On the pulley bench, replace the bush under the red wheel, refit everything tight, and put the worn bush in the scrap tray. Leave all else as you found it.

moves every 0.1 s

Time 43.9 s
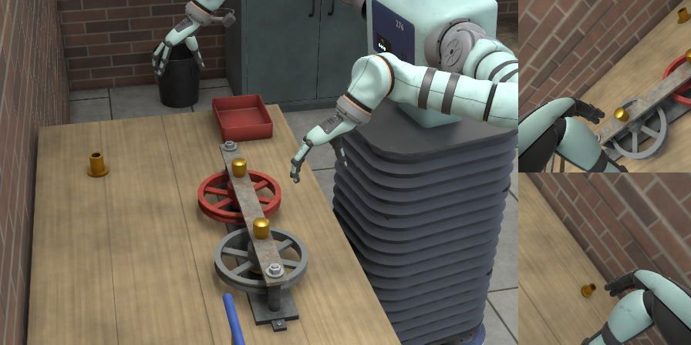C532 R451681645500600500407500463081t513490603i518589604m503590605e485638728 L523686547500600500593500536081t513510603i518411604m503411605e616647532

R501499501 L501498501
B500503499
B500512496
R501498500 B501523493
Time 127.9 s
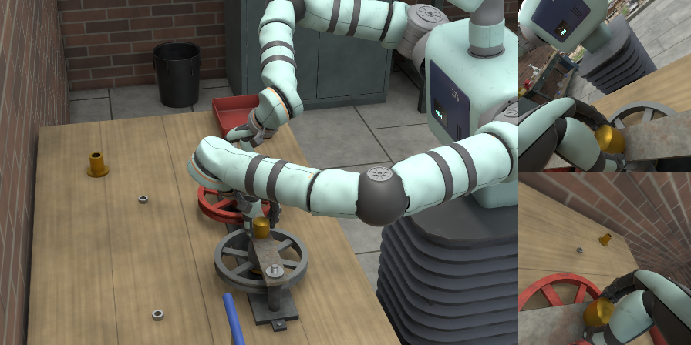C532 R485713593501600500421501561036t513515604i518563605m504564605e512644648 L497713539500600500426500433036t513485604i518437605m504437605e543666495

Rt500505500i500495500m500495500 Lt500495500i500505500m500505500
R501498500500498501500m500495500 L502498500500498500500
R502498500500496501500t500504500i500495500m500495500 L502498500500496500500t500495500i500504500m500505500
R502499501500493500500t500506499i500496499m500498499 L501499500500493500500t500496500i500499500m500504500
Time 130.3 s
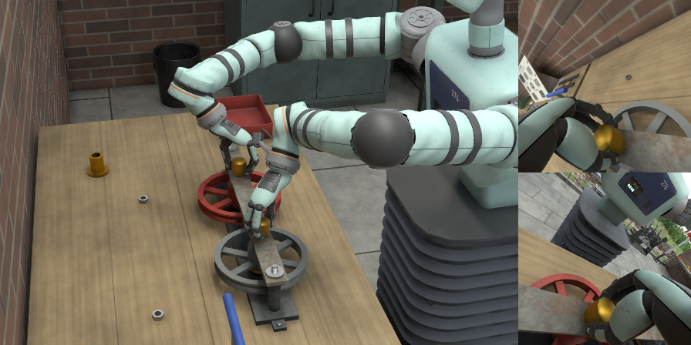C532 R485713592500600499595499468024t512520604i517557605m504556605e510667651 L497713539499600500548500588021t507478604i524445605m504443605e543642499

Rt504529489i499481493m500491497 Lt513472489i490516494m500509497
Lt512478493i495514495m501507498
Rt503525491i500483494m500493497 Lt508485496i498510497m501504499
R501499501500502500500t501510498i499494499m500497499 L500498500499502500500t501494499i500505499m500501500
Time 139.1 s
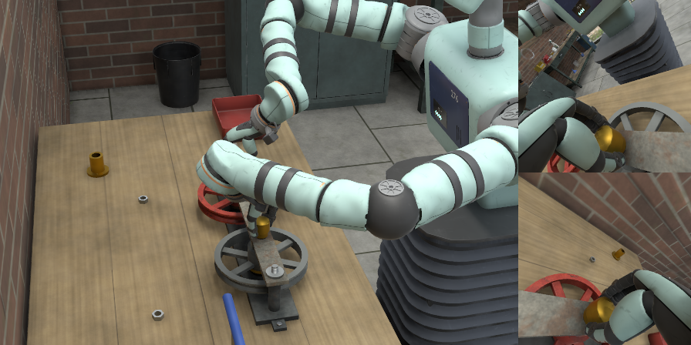C532 R485713592500600500406500533025t513521604i517559606m503557605e511646654 L497713539500600499451499413029t512482604i517440605m503441605e546668489

R501498500500452499500t504535484 L501499500500452500500t505461483i499525490m501511495
R501498501499448500500t505538481i500471487m501488495 L501499500500448500500t508452471i499533484m501516493
R501498501499447500500t507541477i499468485m501486495 L501498500501447501500t508454472e528491471
R501499501500447500500t507542475i499467484m501486494 L500498500501447501500t508454472i500533484m500515494
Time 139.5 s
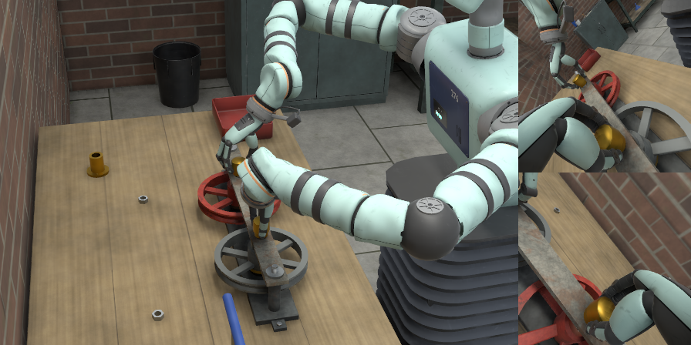C532 R485713593501600501410501457024t512522604i518559605m503557605e516655674 L497713539500600499527499404023t512478604i519442605m504443604e558666475

R502499501500447500500t506539479i499470486m500487495 L501499500500447501500
R502499500499446500500t505534483i498474489m500489495 L501499500500447501500t508456474i498531485
R501499500499446499500t505528488i498477491m500490496 L500499500501447500500t507460478i498528488m501512495
R501499500500447499500t505523491i495481493m501493497 L500499500501448500500t506464483i499524491m501510497
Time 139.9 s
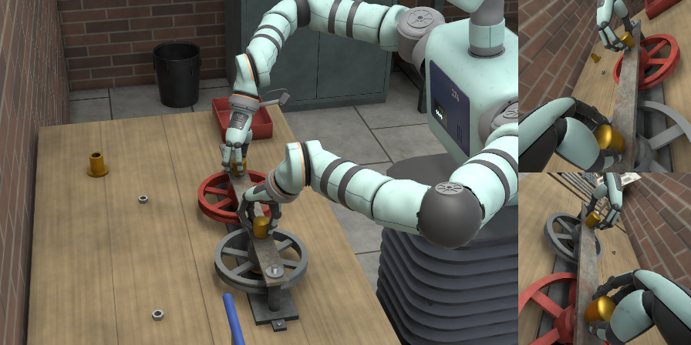C532 R485713593500600501468501405022t510523604i524557605m502558604e519659682 L497713539501600499588499452023t511478604i519442605m503444604e563657470

R501498499500447500500t507518494i491485495m501493498 L500499500500447501500t506468486i498522492m501509497
R501498500500447500500t507516495i495485495m502494498 L500499500500446501500t506471489i496519494m500508498
R501498500499447500500t504521493i497482494 L500499500500446500500t508476492i495517495m500507498
R502498500499446500500t504530488i498476491m501490497 L500499500499446500500t507478493i498515495m501505498
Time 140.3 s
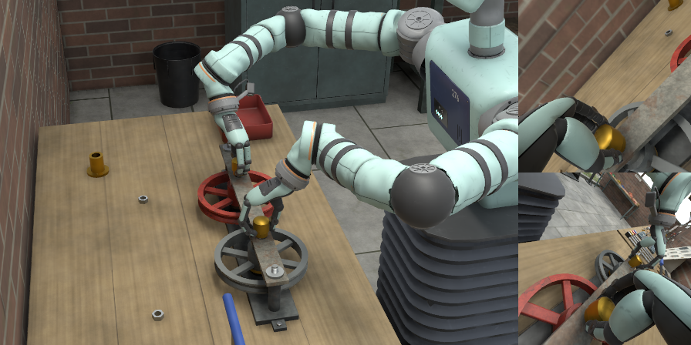C532 R485713593500600500536500407025t514521604i518559605m503557605e515666673 L497713539500600501598499520024t511479604i518442605m503444604e555654478

R502498500500446500500t504534484i499473489m501489496 L500499500498447500500t506479494i499514496m501504499
R502498500501447500500t504538481i500471488m501487495 L500499500499447500500t505479494m501503499
R501498500501451500500 L500499500499450500500t506472490i499518494m501505498e476472548
R501498500500469501500e497501468 L500498500498469500500t507468487i499520493m501507497
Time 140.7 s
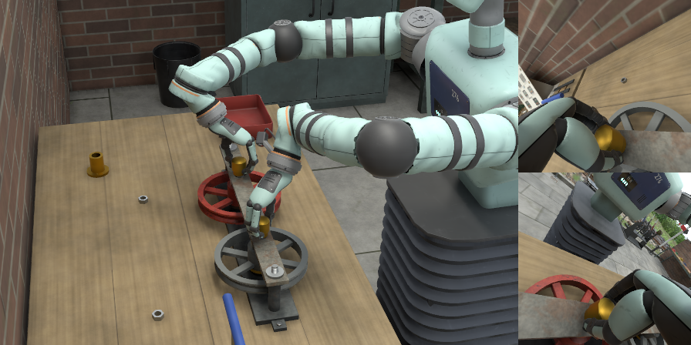C532 R485713592501600499594499465023t518522604i514558605m503556604e510667653 L497713539500600500551500586024t511480604i518443605m503444604e544644496

Rt500537481i504472488 L500498500499488500500t507466486i499521492m501508497
Rt498533485i503474490m501490496 Lt508465484i499522491
Rt497532485i503475490m501491496
Rt498526490i502480493m501493497 L500498500499501499500t506473490i499517494m500506498
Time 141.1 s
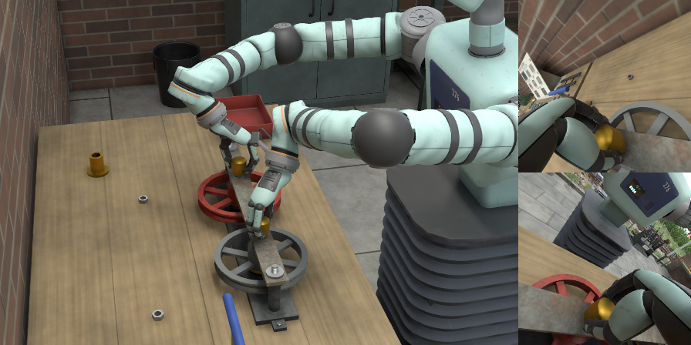C532 R485713593500600499595500469024t516521604i516558605m503557604e510668651 L497713539500600500547500588023t511480604i519443605m504444604e543642499

R501498501501502500500t500510497i499493498m500497499 L499498500499502499500t502490498i499506498m500502499
R501498500501506500500t502500500i499501500m500499500 L499498500499506500500t500501500i499500500m500499500
R501498500501517500500t502499500i499501500m500501500 L500499500500516500500t500501500i499499500
R501498501500528500500t502499500i499502500m500501500 L500499500500528499500t500501500i499498500m500498500
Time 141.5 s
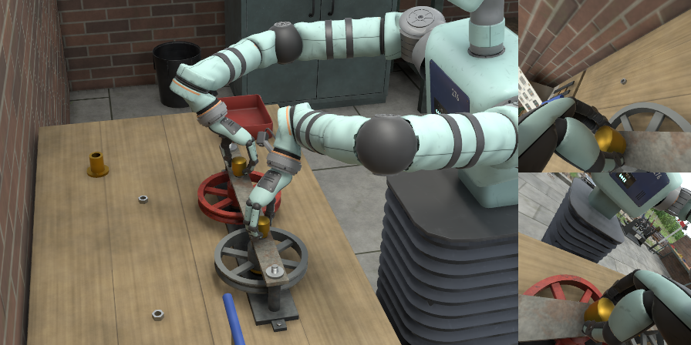C532 R485713592500600500588500453028t516519604i515560605m503558605e511668653 L497713539500600500562500579028t512483604i518441605m503443605e544643496

R501499501500540500500t501499500i499502500m500502500 L501499500500540499500t500501500i500497500m500498500
R501499501500549500500t500495500i499504500m500504500 L501499500500549500500t500504500i500495500m500495500
R501499500500553501500t498496500i501504500m501505500 L501499500500553500500i500496500m500495500e529521459
R501499500500554501500t497497500i503504500m501505500 L502499500500554500500t501502500i500498500
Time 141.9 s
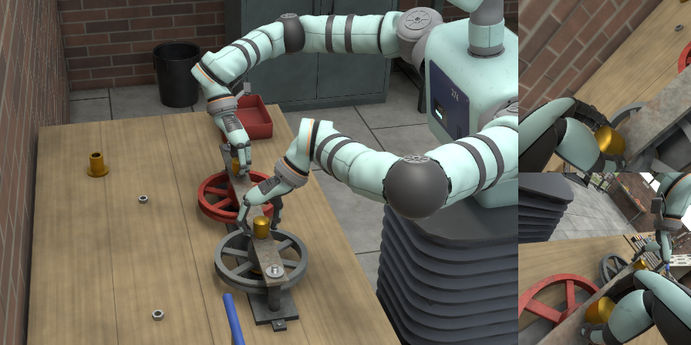C532 R485713593500600502534502406036t516515604i515564605m503563605e515670671 L497713539501600499598499517036t512486604i518437605m503438605e553652480

R502498500499553500500t497499500i503500500m501501500 L501498500500553500500t501500500
R502498500499553500500t497500500i502498500 L501498499501553500500t501499500
R501498500499552501500 L501499499501553500500m500500501
R501499500499550501500 L500498499501551500500t500499500
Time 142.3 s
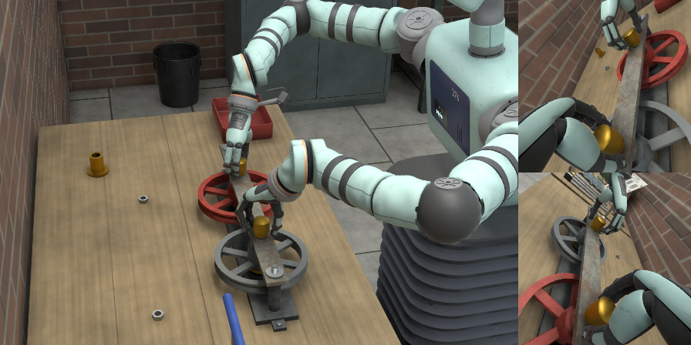C532 R485713593500600501457501410036t513515604i517563605m504563605e519663682 L497713539501600498581498442036t512485604i518437605m503437605e563655471

R501499500499551500500 L499498500501551500500
R501498500499553500500i501500500 L499498501501552500500
R500498500500553500500 L500498500501553500500
R500498500500553501500 L501498500501554500500
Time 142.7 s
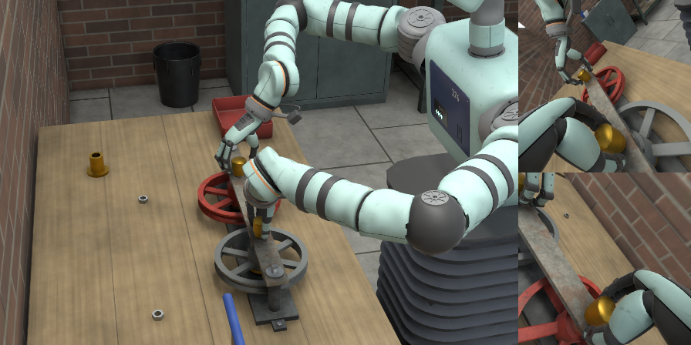C532 R485713593501600500406501467036t513515604i518563605m504563605e517659677 L497713538500600499516499401035t512485604i518437605m503437606e559663474

R501498500501554501500e485484457 L502498501501553500500
R501498500501554500500 L502499501500553500500
R501498500501552500500 L502499501499552500500
R501499500501549500500e496468448 L501498501499550500500
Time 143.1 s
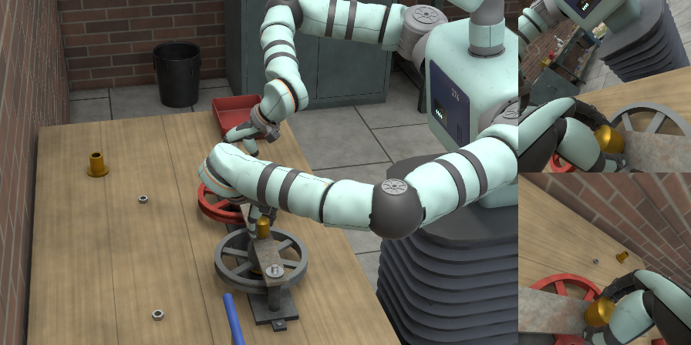C532 R485713592501600499410501543036t513515604i518563605m504563605e511651657 L497713539500600501441501419035t512485604i518437605m503437606e547666488

R501498501501534500500e501469460 L501498501499534500500
R501496501501514500500 Le492502515
R502496500501503500500 L502497501
L502499501499500500500
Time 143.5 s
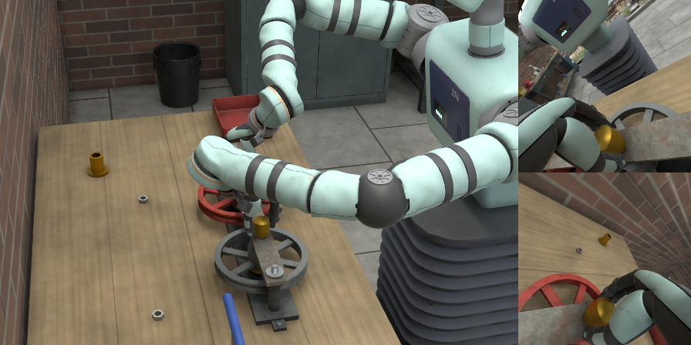C532 R485713592500600500421500562036t513515604i518563605m504563605e512643648 L497713539500600500426500433035t512485604i518437605m503437606e543666495

hold
Rt500501500i500498500m500499500 Lt500498500i500501500m500502500
R501499500500499500500t500505500i500494500m500495500 Lt500495500i500505500m500506500
R501498500500498500500 L502498500500498500500
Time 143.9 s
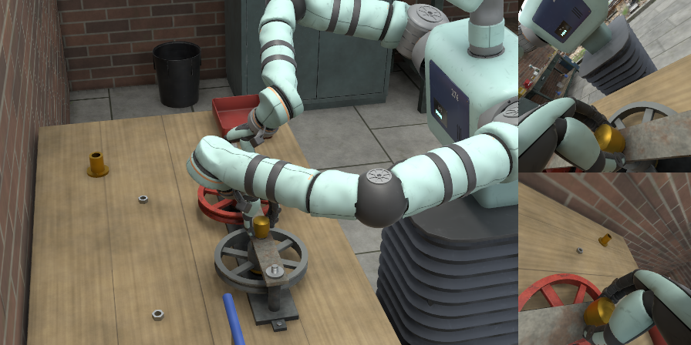C532 R485713592500600500421500561031t513517604i518560606m504561605e512643647 L496713539500600500426500433030t513482605i518439605m503440606e543666495

R501498501500496500500i500494500m500495500 L502498500500496500500t500495500i500504500m500506500
R502498501500494500500t500499500i500500499m500495500 L501498500500494501500t500498500i500499500m500501499
R502498501500486500500t501515497i499489497m500496499 L501498500500486501500t502484496i499510498m500506498
R501498500500477500500t503534487i499476491m500490496 L502498500500477500500t504466486i499523492m501513495
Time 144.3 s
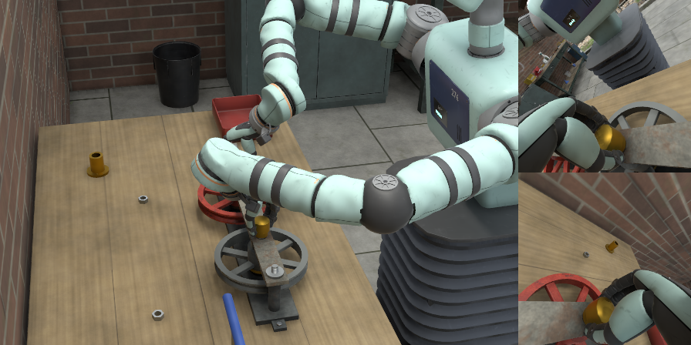C532 R485713593501600500412500547026t514519604i518559605m504557605e512644651 L496713539500600500438500421026t512479604i518440605m503442605e545667492

R501497500500465500500t505541479i499471487m500488494 L502497500500465500500t507454471i498533484m501519491
R501497500499454500500t503535484i499476490m500490495 L501496500500454500500t508454471
R501497501499449500500t505537482i498473489m501488495 L501496501500448500500t509454471i497533484m500520491
R501497501499447500500t506540479i498470487m501486495 L501496501500447501500t509456473i496531485m500519492
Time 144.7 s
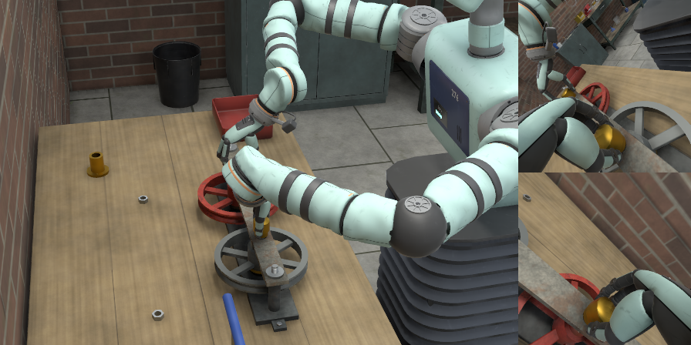C532 R485713593501600500402501480023t511521604i520558605m503556604e514653669 L497713539500600499503499400022t511478604i520442605m502444605e555668479

R501497501500447500500 L501497501501447501500t509459477i496528487m501517493
R501497501500447500500t507539480i498471487m501487495 L501497501501447501500t507465483i497524491m503512496
R501498501499447500500t505533485i498474490m501489496 L501497501501447500500t506471488i497519493m502510496
R501498501499447500500t504527490i498479493m501492497 L501497501500448500500t505478493i496515496m501508498
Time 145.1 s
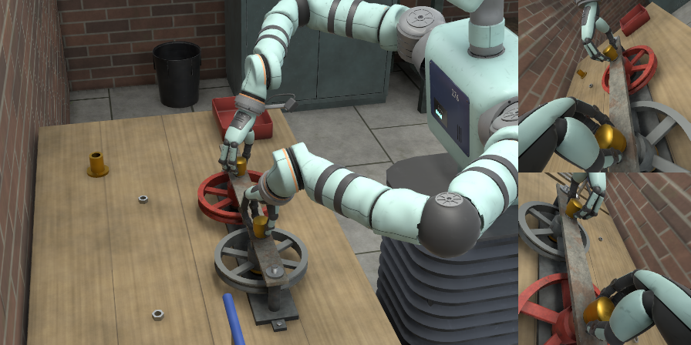C532 R485712593500600501446501416023t512522604i521558606m503556605e519657682 L497712539501600499574499433023t511478604i521442605m503444605e564661470

R501498501499447499500t503521493i497483495m501494498 L501497501500448500500t505486496i496510497m501505498
R501497500499447499500t503516495i496486496m501496498 L501498501500447501500t505490498i497507499m501503499
R501498500499447499500t502512497i498488497m501497499 L500498501500446501500t504492498i498506499m501503499
R501498500500447499500t501513496i499486496 L500497501499446500500t503489497i498508498e471488527
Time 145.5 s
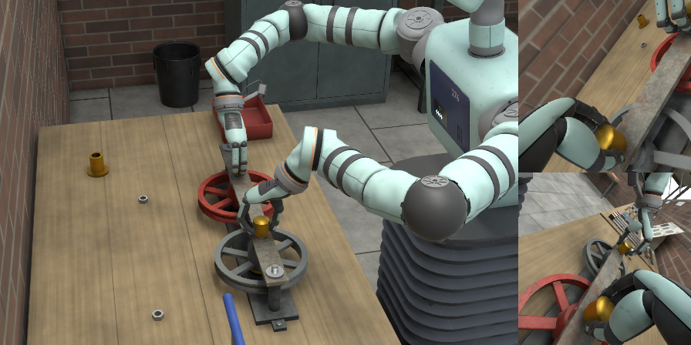C532 R485712592500600500523500403025t514521604i518559606m503557605e517664677 L497712539500600501600500506025t513480605i518441606m503444605e559656474

R502498500500446500500t501520494i499482494m501494498 L500498501499446500500t503480494i498513496m501506498
R502497500500447500500t502526490i499478492m501492497 L500498501499447500500t504471490i499519494m501509497
R502497501500448500500t503535485i499473489m501489496 L500497501498448500500t506460481i499526490m501513495
R502497501500449500500t504539481i499470487m501487495 L500497501498449500500t507456476i499528487m501514494e474471550
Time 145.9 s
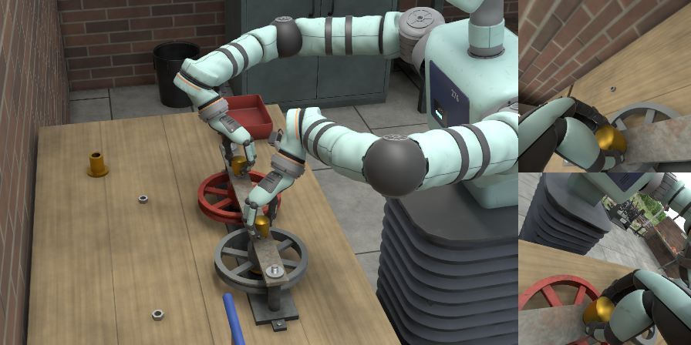C532 R485712592501600499586499449024t513521604i517558605m503556605e511667659 L497712539500600501566499575023t513480604i519443605m503445605e547648490

R501498500501465501500t505539480e496503462 L500496501499464500500t507458477i498527488
R500497500501486501500t505538481i501472488m501489495 L499495501499485500500t506462482i498524490m500512495e494486518
Rt504533485i501476490m501491496 Lt505467486i498521492m500510496e497496508
Rt502526490i501480493m501493497 Lt505473490i497517494m500508497
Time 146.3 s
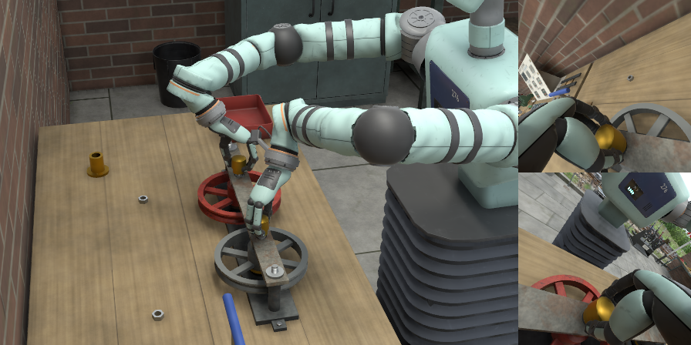C532 R485711592500600500595500469023t513521604i520558606m503556604e510668650 L497712539500600500547500588023t512479604i520443605m503445605e543641499

Rt500519494i500485495m501496498 L500497500t505480494i497512496m501505498
Rt501516495i496487496m501496499 Lt505485496i497509497m501504499
Rt502514496m501497499 Lt503489497i498507498m501502499
Rt503516496m501496499 L500498500499501500500t501495499i500503499m500501500
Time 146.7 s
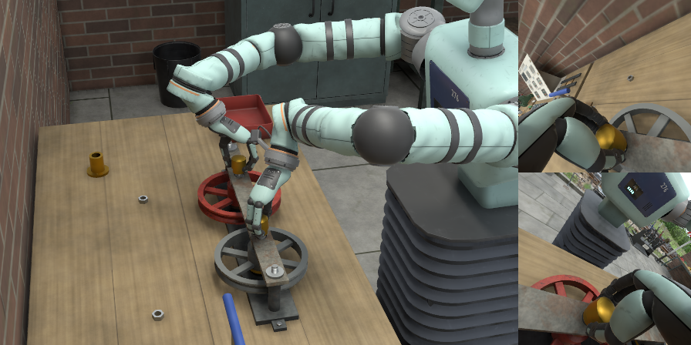C532 R485711592500600500595500469025t511520604i519558605m503557605e510668650 L497712539499600500547500588025t514480605i518441605m503444605e543641499

Rt504520494i498484495m501494498 L500498500499503500500t498500500i501501500m499500500
Rt504525492i498481494m500493498 L500498500500513499500t498500500i501500500m500499500
Rt504529489i498478492m500491497 L501499500500525499500t499501500i501499500m500498500
Rt505531487i498476491 L501500500500538500500t500501500i500498500m500497500
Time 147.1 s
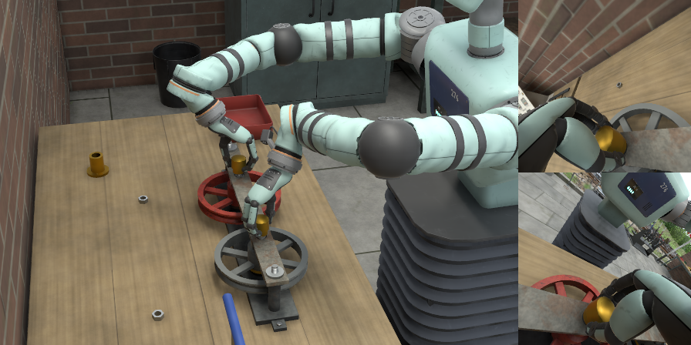C532 R485711592500600500595500469024t512521604i519558605m503556605e510668650 L496712539500600500570500572029t512483605i519441605m503442605e545643494

Rt505530488i498477491m501491497 L501500500500548500500t500503500i500496500m500496500
Rt505529489i497477492 L502499500500554500500t500505500i499495500m500494500
Rt504527490i497478492m501492497 L502499500500556500500t500503500i499497500m501496500
Rt504525491i497480493m501493498 L501500500501556500500t500501500i499500500
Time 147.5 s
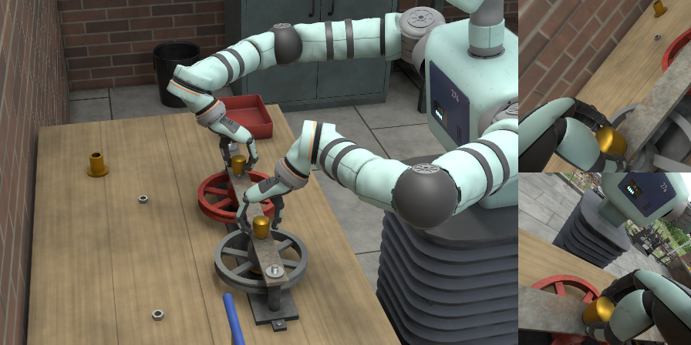C532 R485711592500600500595500469024t513521604i518558606m503556605e510668650 L497712539501600499600499500037t512486605i518436605m503437605e556653477

Rt503523492i499482494m501494498 L501500500501556500500t500499500
Rt503521493m501495498 L501499499501555500500
Rt502520494i499484495 L500498500501554500500
Rt502519494 L499499500501554500500t500499500
